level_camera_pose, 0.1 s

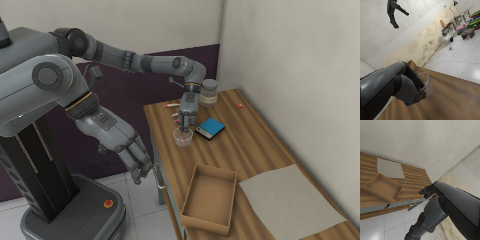R -123 450 386, 0 100 0, 89 0 -46, 96, tips 17 -13 122, 29 106 123, 6 107 125, -18 107 121. L 20 685 740, -3 97 -25, 14 25 96, 1, tips 17 -35 123, 24 -52 125, 6 -54 124, -13 -40 59. Camera 1544, 0 66 75, 100 -1 0
R469612347500600500589500454096t500500500i500500500m500500500r500500500 L505671435497597475514525596001t500500500i500500500m500500500r500500500

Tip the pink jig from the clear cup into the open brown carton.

L508662428501597475501525597000t501490497i499507498m500503499r500499499
